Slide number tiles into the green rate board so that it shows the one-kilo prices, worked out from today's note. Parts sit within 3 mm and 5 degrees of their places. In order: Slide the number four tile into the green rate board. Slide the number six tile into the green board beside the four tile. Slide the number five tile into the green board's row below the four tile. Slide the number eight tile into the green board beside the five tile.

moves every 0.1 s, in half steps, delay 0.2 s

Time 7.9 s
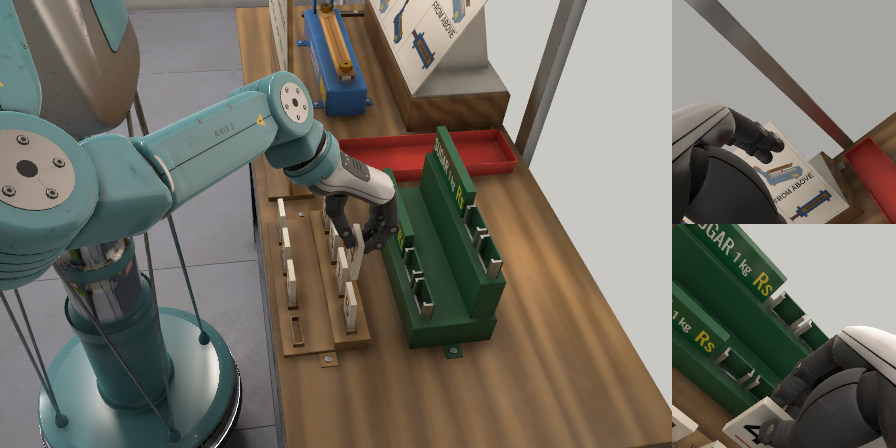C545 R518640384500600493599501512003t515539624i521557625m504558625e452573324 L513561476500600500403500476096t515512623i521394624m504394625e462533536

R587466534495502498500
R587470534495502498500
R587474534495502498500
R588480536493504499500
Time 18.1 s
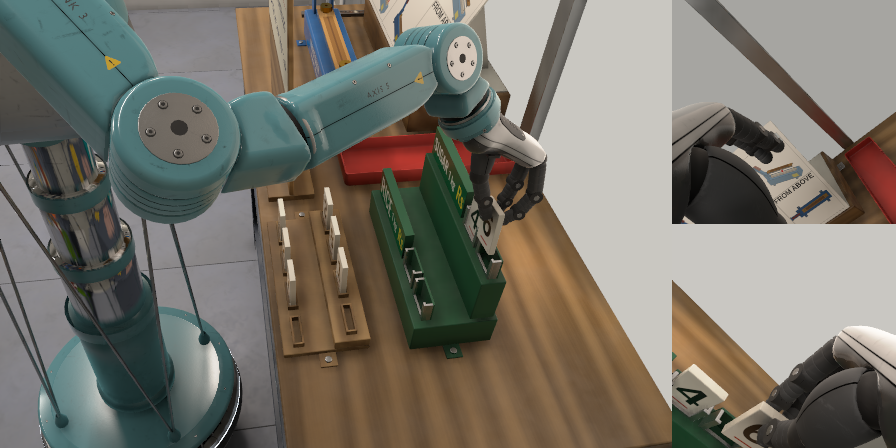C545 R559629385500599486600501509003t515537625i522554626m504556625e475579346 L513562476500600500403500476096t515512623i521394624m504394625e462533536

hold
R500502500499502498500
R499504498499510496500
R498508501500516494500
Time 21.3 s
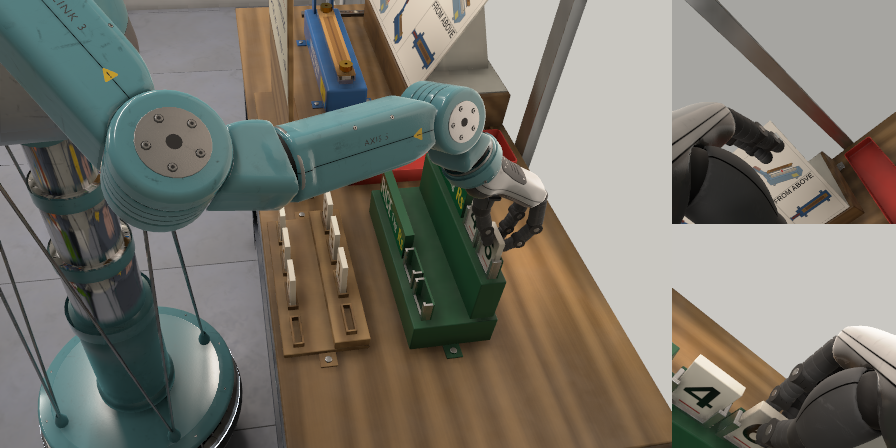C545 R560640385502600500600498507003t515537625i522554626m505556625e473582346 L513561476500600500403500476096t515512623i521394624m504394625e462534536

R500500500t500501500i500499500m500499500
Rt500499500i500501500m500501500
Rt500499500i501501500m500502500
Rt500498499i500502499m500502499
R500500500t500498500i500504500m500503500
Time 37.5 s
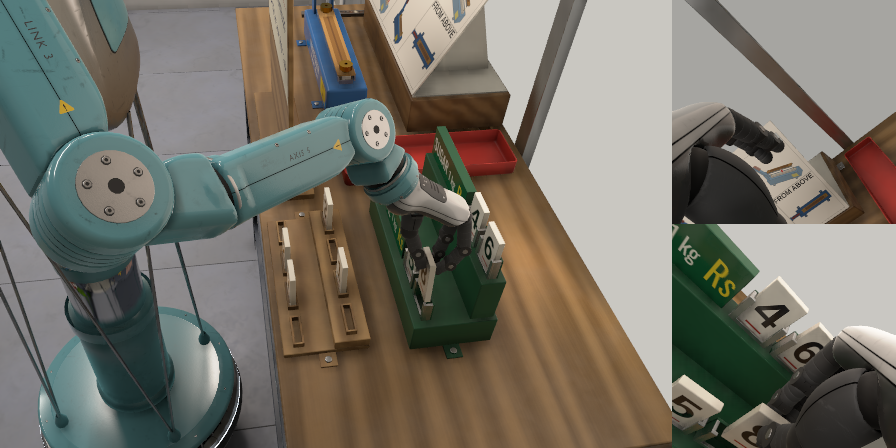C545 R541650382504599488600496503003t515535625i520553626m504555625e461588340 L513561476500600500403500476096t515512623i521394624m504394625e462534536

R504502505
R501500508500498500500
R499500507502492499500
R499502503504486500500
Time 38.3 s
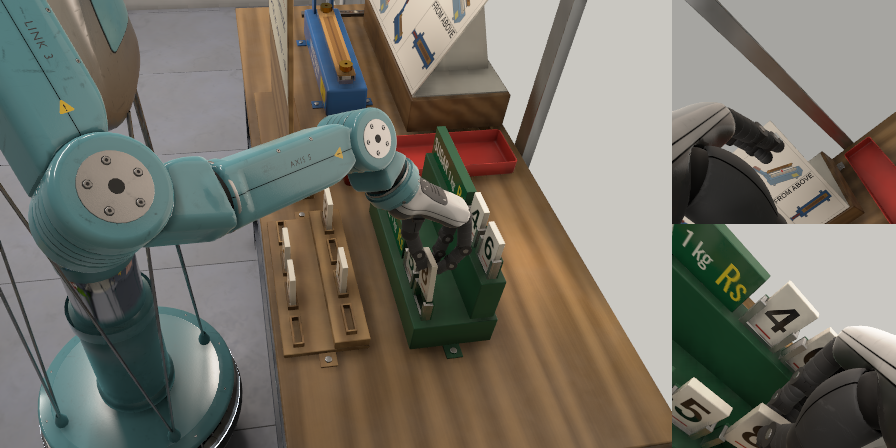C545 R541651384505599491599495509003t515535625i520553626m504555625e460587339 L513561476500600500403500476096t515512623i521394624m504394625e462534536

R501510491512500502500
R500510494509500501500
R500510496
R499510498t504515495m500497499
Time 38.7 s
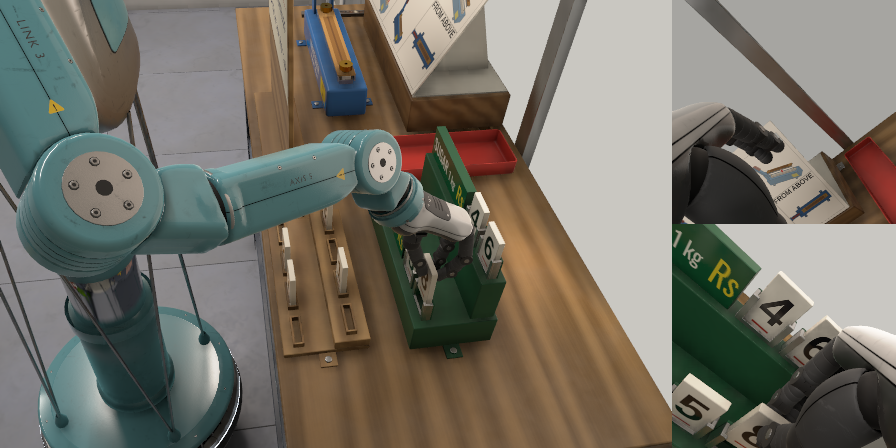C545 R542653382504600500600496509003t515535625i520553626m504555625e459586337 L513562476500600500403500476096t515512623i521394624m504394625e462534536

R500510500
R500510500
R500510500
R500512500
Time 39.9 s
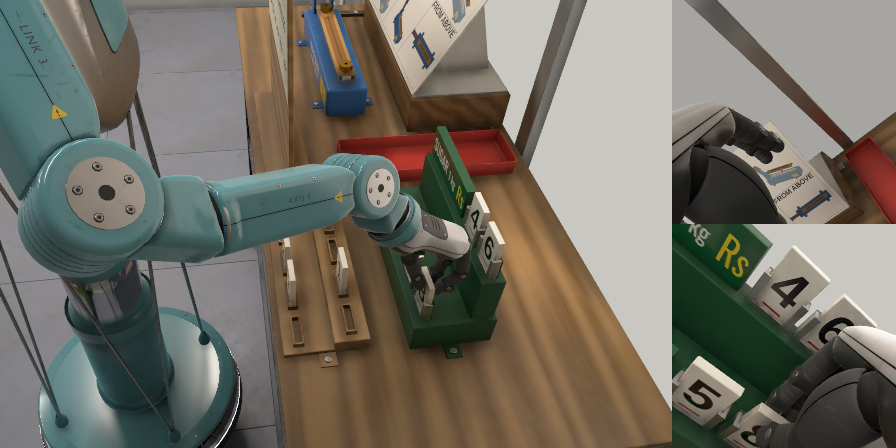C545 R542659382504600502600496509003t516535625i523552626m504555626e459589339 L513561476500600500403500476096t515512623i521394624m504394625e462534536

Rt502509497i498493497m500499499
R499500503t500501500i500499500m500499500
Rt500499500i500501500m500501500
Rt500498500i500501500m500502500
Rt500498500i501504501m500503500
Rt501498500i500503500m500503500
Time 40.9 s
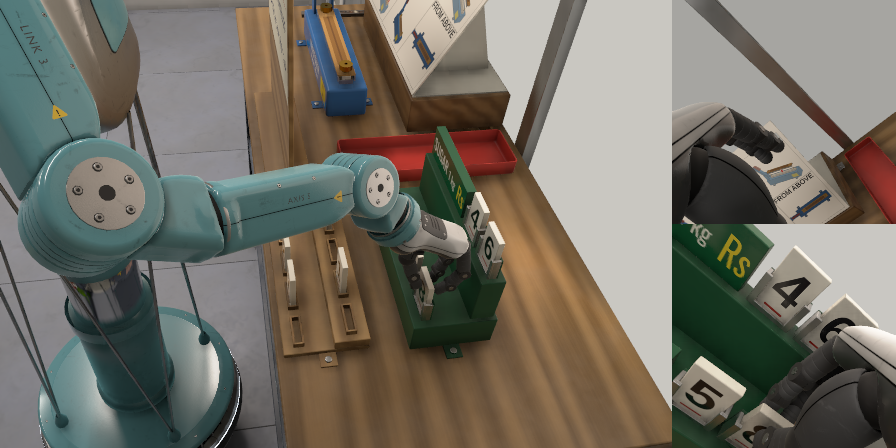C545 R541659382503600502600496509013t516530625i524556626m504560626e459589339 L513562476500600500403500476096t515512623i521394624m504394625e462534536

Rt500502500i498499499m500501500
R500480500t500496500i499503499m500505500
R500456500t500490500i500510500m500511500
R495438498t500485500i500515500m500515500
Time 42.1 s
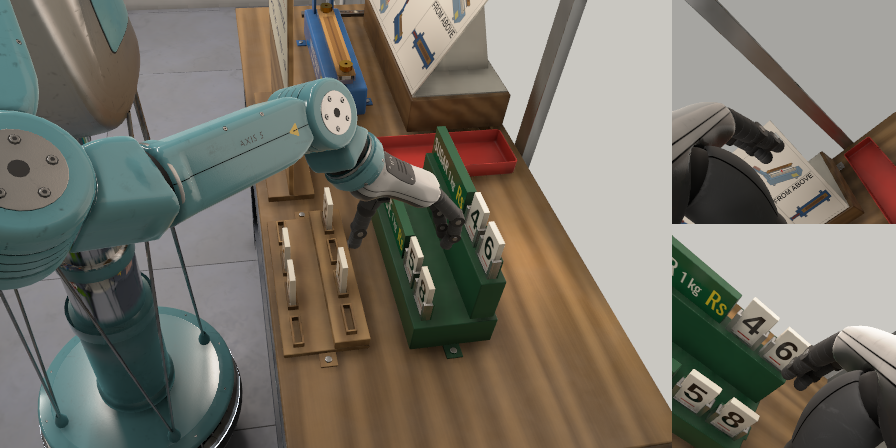C545 R527635379504600502600496509096t515491624i521602625m504604626e452571323 L513562476500600500403500476096t515512623i521394624m504394625e462534536

R441494491i500501500
R464500495
R486500497
hold
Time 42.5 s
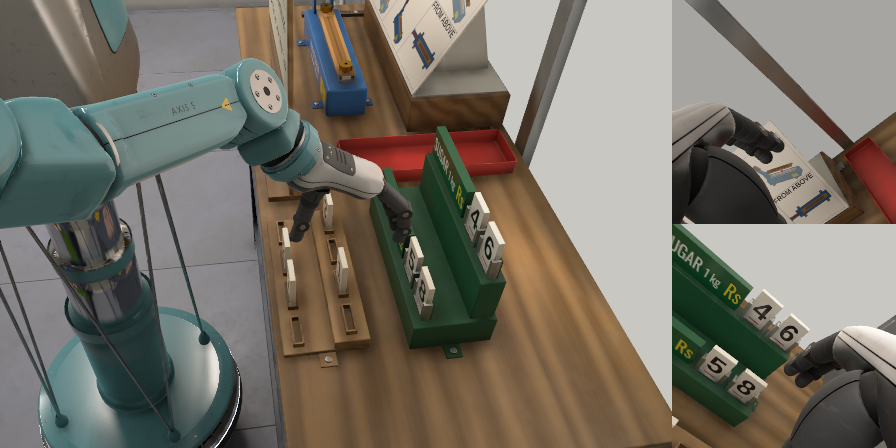C545 R511632377504600502600496509096t515488623i521606624m504607626e447558317 L513561476500600500403500476096t515512623i521394624m504394625e462534536

hold
hold
hold
hold
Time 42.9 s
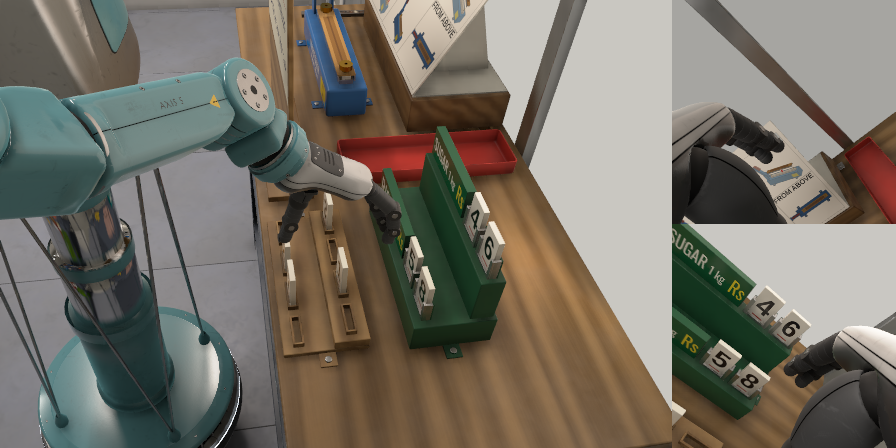C545 R509632377504600502600496509096t515487623i521606624m504607626e446556316 L513562476500600500403500476096t515512623i521394624m504394625e462534536

hold
hold
hold
hold
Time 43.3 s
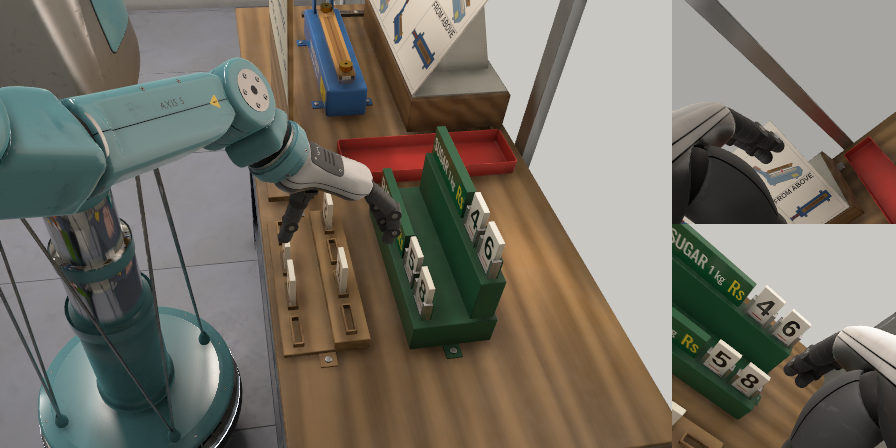C545 R509632377504600502600496509096t515487623i521606624m504607626e446556316 L513562476500600500403500476096t515512623i521394624m504394625e462534536

hold
hold
hold
hold
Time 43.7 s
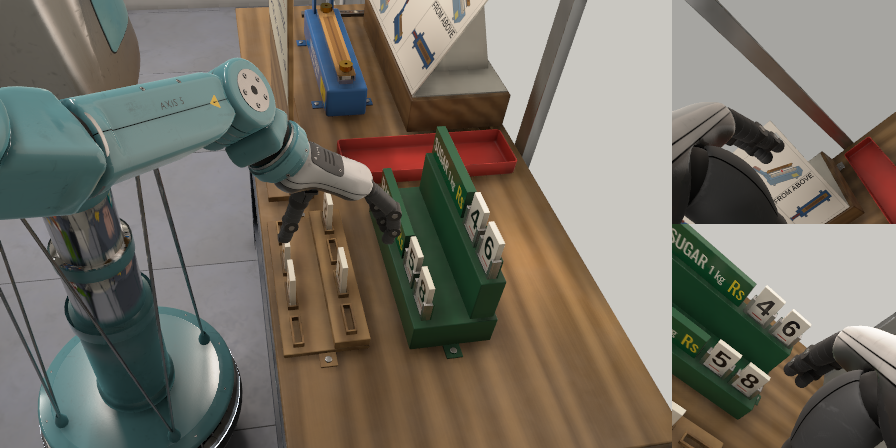C545 R509632377504600502600496509096t515487623i521606624m504607626e446556316 L513562476500600500403500476096t515512623i521394624m504394625e462534536

done
